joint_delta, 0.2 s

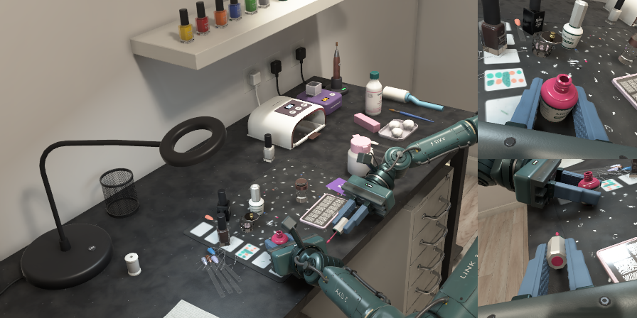R joints 48 18 -77 81 -69 24 -66, 453 138 31, 10 94 -33, 99 -11 0, 19. L joints 12 55 -38 99 18 -7 -144, 539 261 23, 85 -41 -33, -43 -90 1, 34. Torso joints 341. Camera -98 1028 824, 60 -62 -50, -75 -65 -8

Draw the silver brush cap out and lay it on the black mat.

R493495505490503503487481 L501500499499501500501466
